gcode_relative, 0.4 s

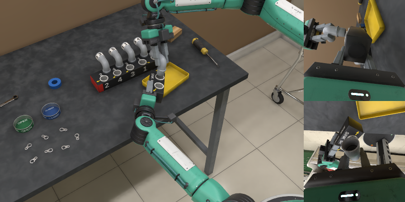R 668 -348 195, -19 46 -87, -68 -69 -22, 27. L 711 -270 123, 3 -99 -13, 21 13 -97, 46. Camera 592 586 1002, 8 -67 -74, -99 -10 -2

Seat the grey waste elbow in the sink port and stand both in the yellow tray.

T1 G91 G1 X1.8 Y5.8 Z-14.9 A0.4 B-0.5 C-0.9 S0.0
T2 G91 G1 X0.0 Y0.1 Z0.0 A0.0 B0.0 C0.0 S35.7
